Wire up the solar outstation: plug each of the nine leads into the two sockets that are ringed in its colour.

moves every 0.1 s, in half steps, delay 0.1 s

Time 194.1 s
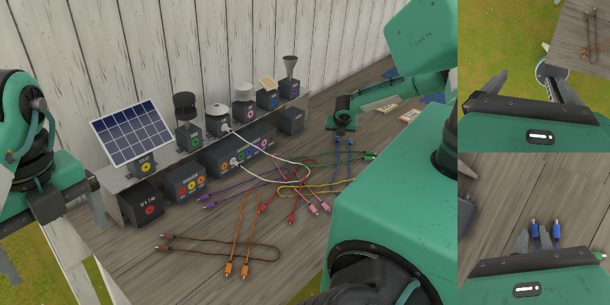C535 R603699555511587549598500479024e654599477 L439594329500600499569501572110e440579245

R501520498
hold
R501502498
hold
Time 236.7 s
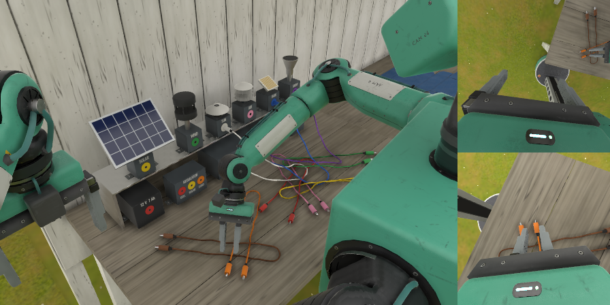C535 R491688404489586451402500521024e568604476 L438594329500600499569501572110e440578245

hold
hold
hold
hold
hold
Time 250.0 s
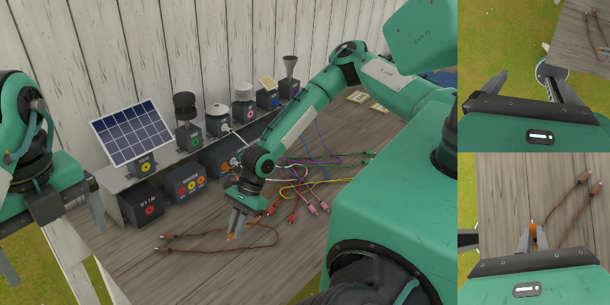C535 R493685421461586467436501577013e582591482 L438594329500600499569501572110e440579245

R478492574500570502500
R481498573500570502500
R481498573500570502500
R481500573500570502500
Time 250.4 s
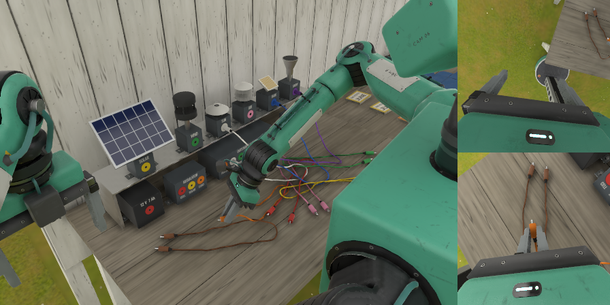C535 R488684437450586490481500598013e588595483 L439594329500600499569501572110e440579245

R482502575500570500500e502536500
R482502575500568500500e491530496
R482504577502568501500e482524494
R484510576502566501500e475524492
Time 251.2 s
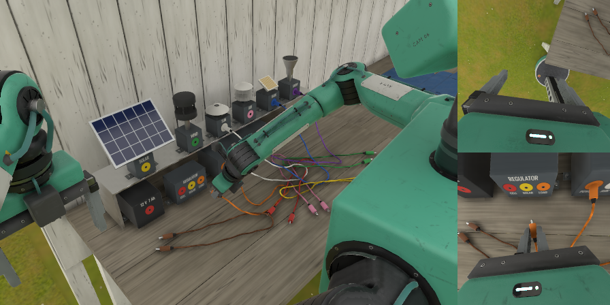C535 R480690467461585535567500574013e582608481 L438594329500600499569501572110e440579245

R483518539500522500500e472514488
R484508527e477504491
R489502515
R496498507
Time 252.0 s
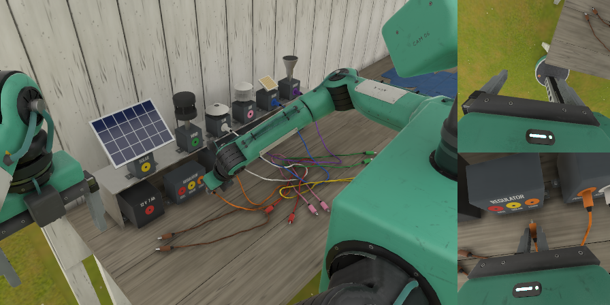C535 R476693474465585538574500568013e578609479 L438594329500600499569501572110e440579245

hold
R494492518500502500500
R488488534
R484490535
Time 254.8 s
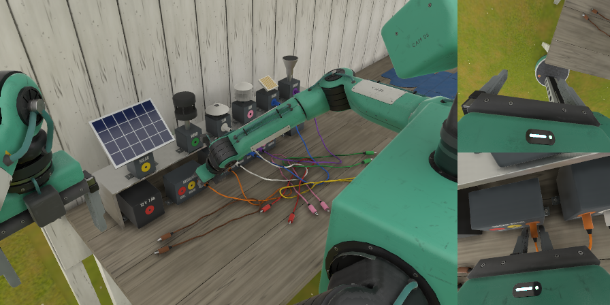C535 R470691483463584540574500567024e575609478 L438594329500600499569501572110e440579245

R517460463500490500500e515474509
R502458442500472500500e508470506
R478470429498454499500e489476499
R458484426497442497500
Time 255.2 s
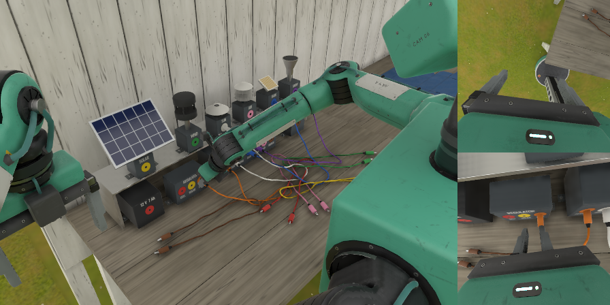C535 R470684472456584532560500580024e576603480 L439594329500600499569501572110e440579245

R450492426497436497500
R453498427500432498500
R455498429500430498500e463492485
R457498430500432498500e456492480
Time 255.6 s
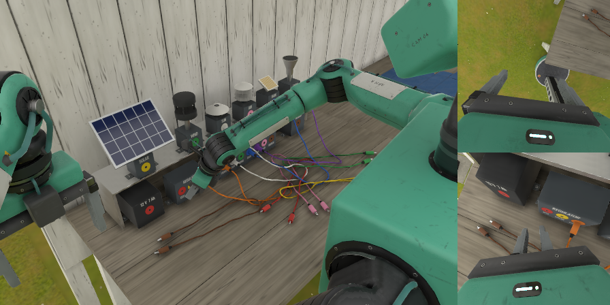C535 R459683457449585508516500599024e570601477 L438594329500600499569501572110e440579245

R457496428500432498500
R459498430500436498500
R460500434500440498500
R464508441500448500500
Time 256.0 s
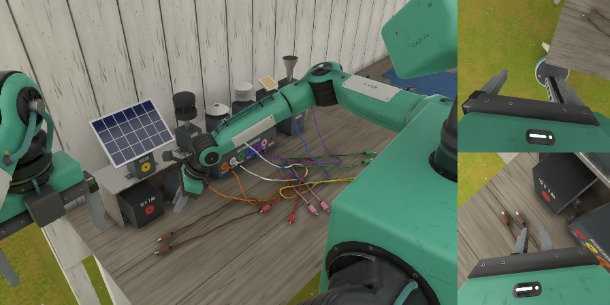C535 R449683442452586485470500595024e561604472 L438594329500600499569501572110e440579245

R471518450500458500500
R481528466500474500500
R487530481500486500500
R497520495
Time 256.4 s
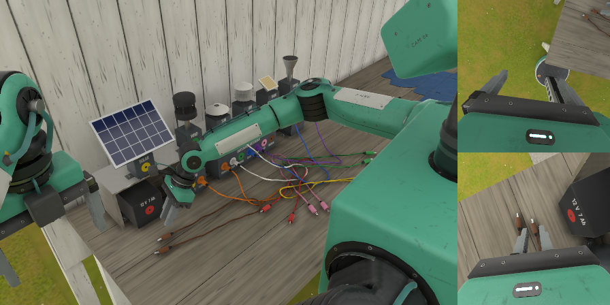C535 R444689435457587475450501587024e555612467 L438594329500600499569501572110e440579245

R501506498
hold
hold
R502520500e492508492
R500542498500502500500
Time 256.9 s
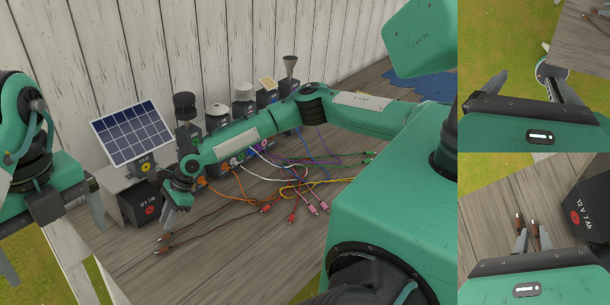C535 R444690434457587474450500586024e554613466 L439594329500600499569501572110e440579245

R501550498
R502544500
R504530499
R504518499
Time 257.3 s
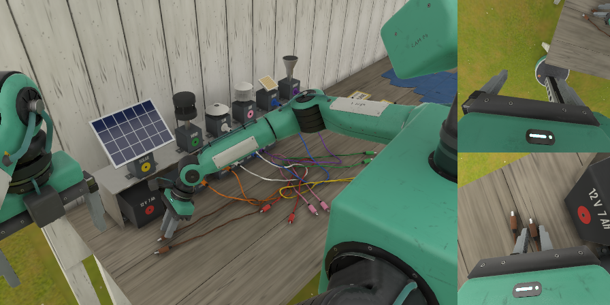C535 R443700434457587475450501587024e553619464 L438594329500600499569501572110e440579245

R502508500
hold
R502502500500500500476
hold
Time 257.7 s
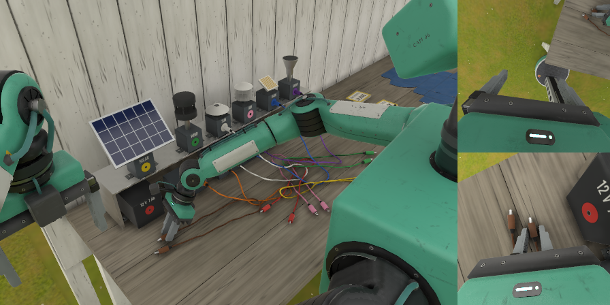C535 R443702434457587475450500587022e552620463 L439594329500600499569501572110e440579246

R504502499
hold
hold
R504502499500500500500
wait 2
R508472498500502500500
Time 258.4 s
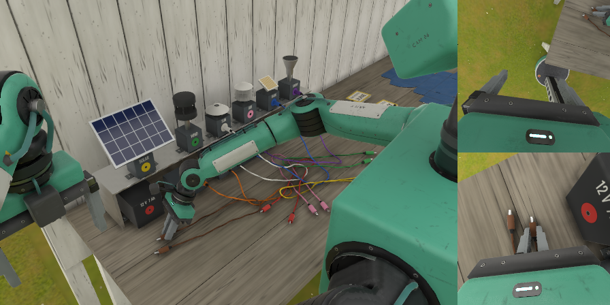C535 R443702434457587475450500587013e553620463 L439594329500600499569501572110e440579245

R514440498e509456518
R525410500500506500500
R541400498500510500500
R561398505500516500500
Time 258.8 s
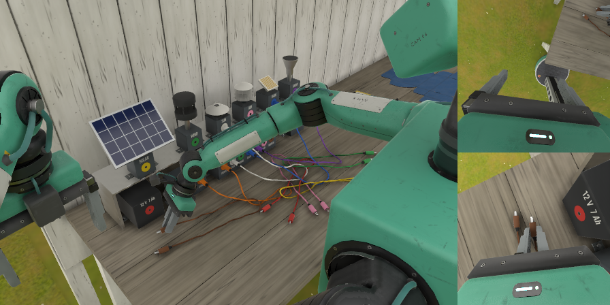C535 R446689434456587477454500589013e557607470 L438594329500600499569501572110e440579245

R579400517500518500500e565420545
R593420540500518500500e587432548
R602444561500520498500e605454546
R608464576498522499500e614470541
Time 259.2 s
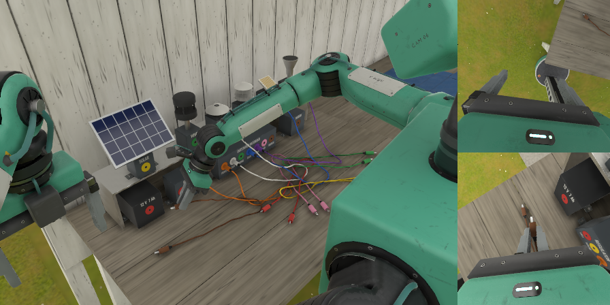C535 R463671440453586483465499594013e576593480 L438594329500600499569501572110e440579245

R608476584498524500500e618476534
R607482588500524500500
R607488588500524500500
R605488589500526500500e618496511
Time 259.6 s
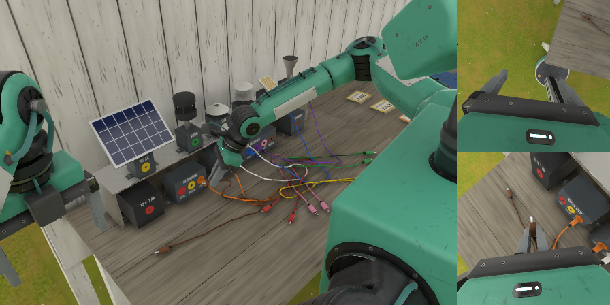C535 R485666457450586491482500598013e602589486 L439594329500600499569501572110e440579246

R603494589500526498500e614494504
R604496591500528498500e611498497
R604498591500528500500e605504490
R602498594500528500500e603504484
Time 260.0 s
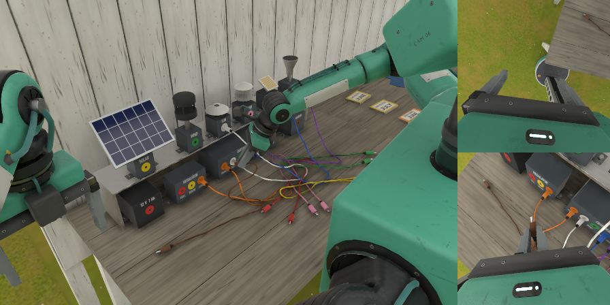C535 R507664476449586500502501600013e626589485 L439594329500600499569501572110e440578245

R602498592500528500500e598506479
R602498592502528500500e595510476
R602498592502528500500e586510472
R602500592500526500500e577506470
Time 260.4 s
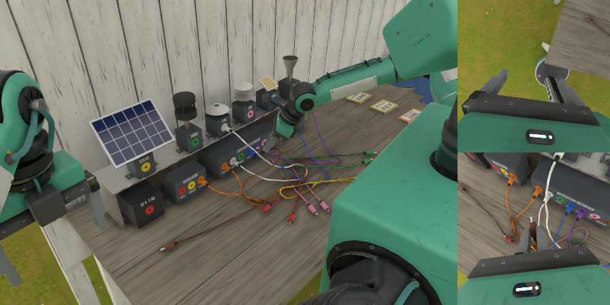C535 R528664496450586511522500598013e647590480 L439594329500600499569501572110e440578245

R601500590500526500500
R599494590502526500500
R604498591502528500500
R604498591500528500500
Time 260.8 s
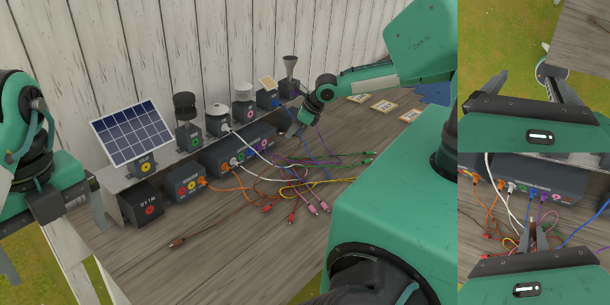C535 R550664515453586520540500592013e662594472 L439594329500600499569501572110e440579246

R601500590500526500500e537502476
R602498592502524500500
R599500590502522500500
R591518590500522500500
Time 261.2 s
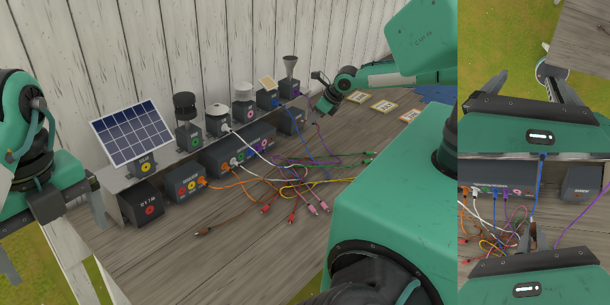C535 R571664535457586529556500583013e670594467 L439594329500600499569501572110e440578245

R575540590500522500500
R536570577502520500500
R501590560501518498500e435504543
R478592543501514498500e421508547
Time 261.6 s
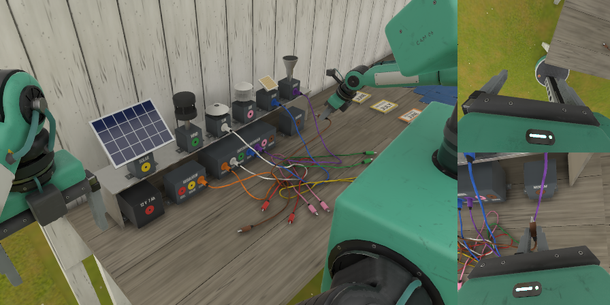C535 R583676552462586534568501573013e663596472 L439594329500600499569501572110e440578245

R472576534502512500500
R471556526502508500500
R477536522502504500500
R482518519500502500500
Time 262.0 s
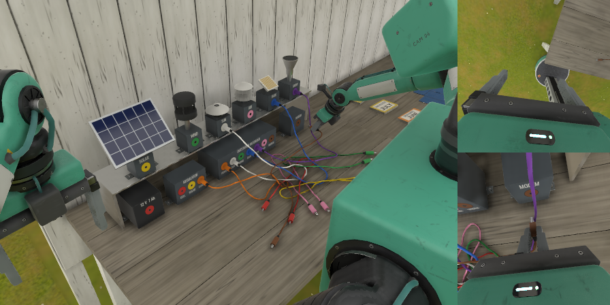C535 R578691560465586537573500568013e650599478 L439594329500600499569501572110e440579246

R487504514
R491498506
R494498501
hold
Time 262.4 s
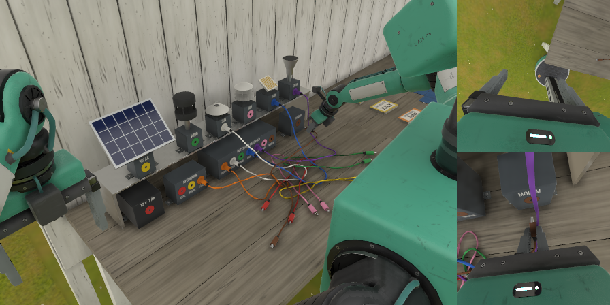C535 R575693563465586537574500567013e646600480 L439594329500600499569501572110e440579245

hold
hold
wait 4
R495492514502500501500
R490488527
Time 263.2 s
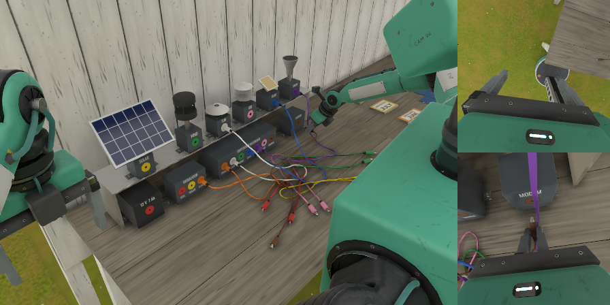C535 R575692563465586538574500567013e646600480 L439594329500600499569501572110e440579245

R485490529502500501500
R483494523
R487496516
R490496511
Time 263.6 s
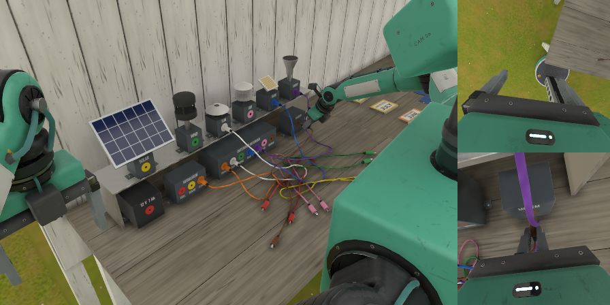C535 R572691569465585539574500567013e641602482 L439594329500600499569501572110e440579245

R487498514505500503500
R486500516
R485498514497500497500
R487498514489500490500
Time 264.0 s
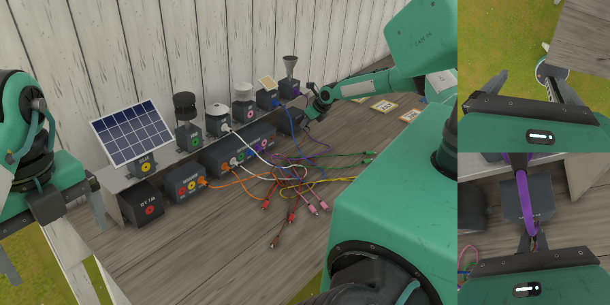C535 R570691571464585539574500567013e637603482 L439594329500600499569501572110e440579246

R485500514500502498500e469500508
R486502516513502511500
R491502513510500508500
R492498510500500500500
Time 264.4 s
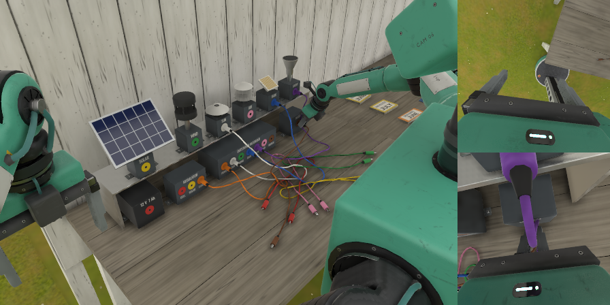C535 R569691572464585539574500567013e636603483 L439594329500600499569501572110e440579246

R497498503500500500500
R501498496508500506500
R503498495
R503498495
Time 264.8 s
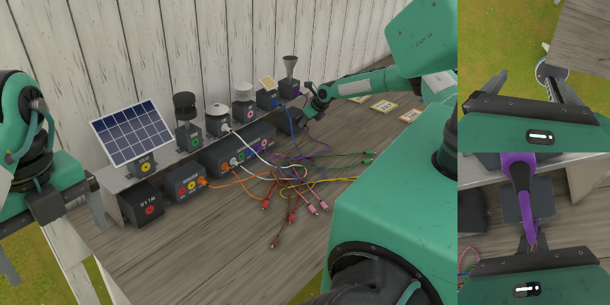C535 R569691572464584541574500567013e638603482 L438594329500600499569501572110e440579246

hold
hold
hold
hold
R503498495500500500511
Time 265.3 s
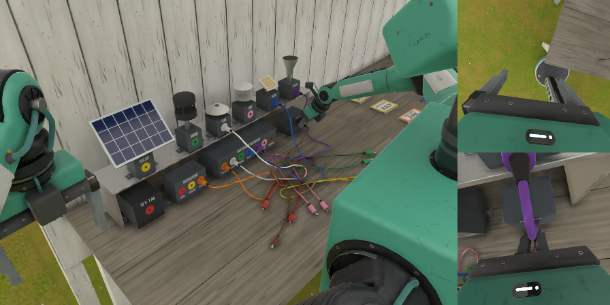C535 R569691572463583541574500567013e638603482 L439594329500600499569501572110e440579245

hold
hold
hold
R506486490500498500500
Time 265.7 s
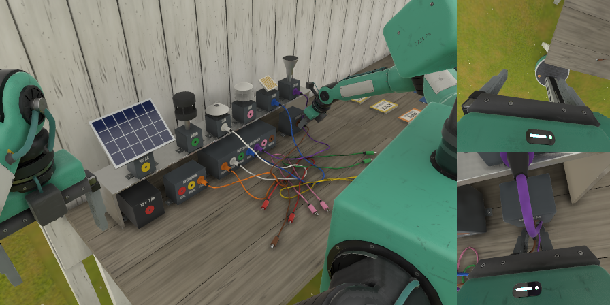C535 R569691572463584541574500567024e638603482 L439594329500600499569501572110e440579245

R519466477
R532442463500492500500
R541424452500484500500
R538416439500476500500
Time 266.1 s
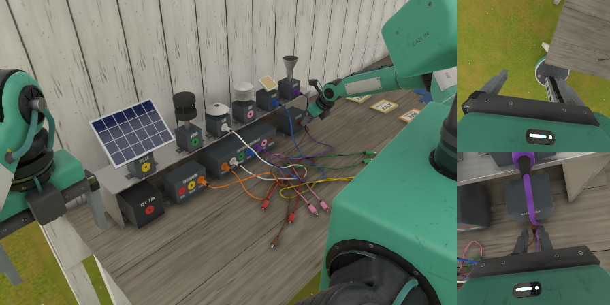C535 R574683567462584539571500570024e651598478 L439594329500600499569501572110e440579245

R529414420498470500500
R508430401498464500500
R482458383498460499500
R463480371500458498500
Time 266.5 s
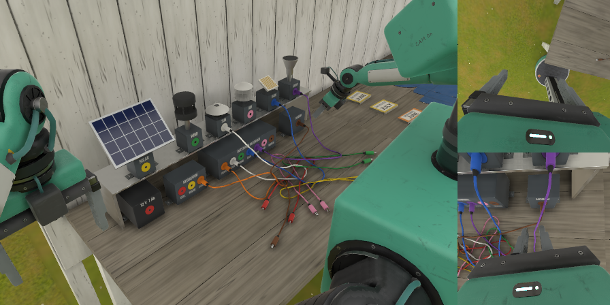C535 R577667546453584528551500586024e668596469 L439594329500600499569501572110e440579246

R454492367498456499500
R454498367498454499500
R454500367498452500500
R456500367498452500500
